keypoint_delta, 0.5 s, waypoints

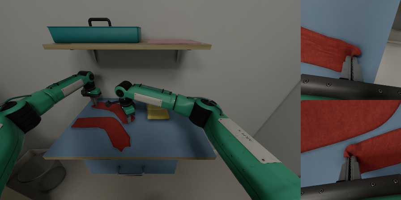R -129 451 463, 0 100 1, -51 -1 86, 2. L -404 451 635, 0 100 0, -100 0 6, 2. Base. Head 0 33. Camera 1285, 0 55 84, 100 0 0

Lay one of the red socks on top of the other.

R496444482499499505503499497 L503443475505500499496500500 B500500500
